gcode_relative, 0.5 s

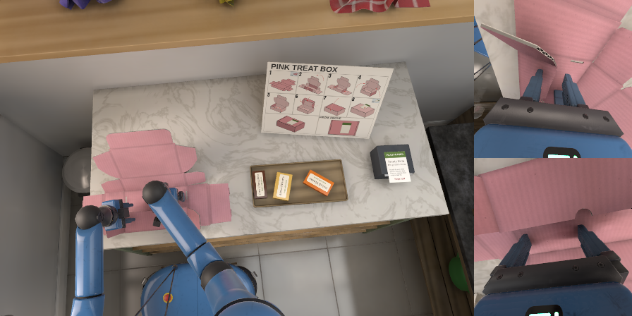R 452 35 16, 12 1 -99, -3 100 0, 93. L 403 168 42, 21 -23 -95, 97 12 19, 40. Base. Camera 178 -208 1292, 31 -1 -95, -5 -100 0

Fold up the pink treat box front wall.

T1 G91 G1 X0.0 Y0.0 Z0.0 A0.0 B0.0 C0.0 S93.6
T2 G91 G1 X0.2 Y-0.4 Z-0.2 A-0.1 B0.2 C-0.3 S39.8
